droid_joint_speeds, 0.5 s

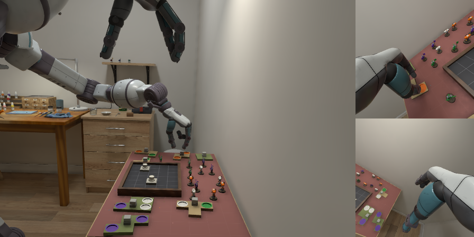R joints 83 43 -27 123 54 -114 45, 653 -234 1214, 0 0 -100, 100 0 0, 119, tips 21 -14 152, 30 130 154, 6 130 155. L joints 61 53 -44 103 43 -63 32, 751 307 851, 0 0 -100, -99 14 0, 13, tips 22 -34 153, 23 -81 155, 9 -54 92. Torso joints 474. Base. Camera 726 -764 1181, 1 98 -19, 100 -1 3

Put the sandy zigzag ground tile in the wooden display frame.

[0.00, 0.00, 0.00, 0.00, 0.00, 0.00, 0.00, 0.00, 0.000, 0.000, 0.000, 0.000, 0.000, 0.000, 0.000, 0.000, 0.000, 0.08, 0.06, 0.03, -0.09, 0.15, 0.02, -0.12, 0.89, 0.000, 0.000, 0.000, 0.000, 0.000, 0.000, 0.000, 0.000, 0.000, 0.000, 0.000, 0.000, 0.000]
